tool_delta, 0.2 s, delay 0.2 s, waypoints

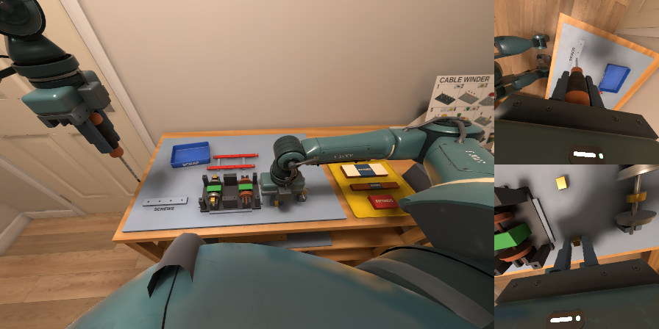R 93 459 269, 1 100 0, 100 -1 7, 21. L -292 221 272, 0 100 0, -15 0 99, 29. Base. Head -18 47. Camera 498, 0 73 68, 100 0 0

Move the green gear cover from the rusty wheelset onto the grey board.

R508482442500499501534 L499500500500500500471 B499500500 E501500
